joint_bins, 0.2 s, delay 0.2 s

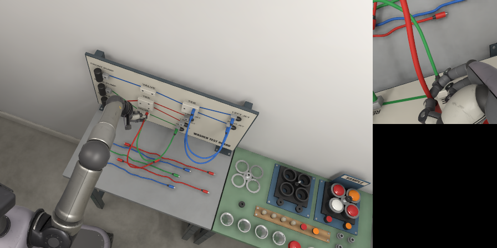R joints 134 16 7 80 -55 -46 -72, 587 -328 198, 28 -85 -44, 9 48 -87, 0, tips 15 30 91, 17 46 93, 5 38 53, -8 37 46. Torso joints 845. Base. Camera -23 -455 1443, 45 -3 -89, 15 -98 11

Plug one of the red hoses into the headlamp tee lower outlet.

124 128 130 121 130 125 125 0 128 128 128 128 128 128 128 128 128 128 128 128 128 128 128 128
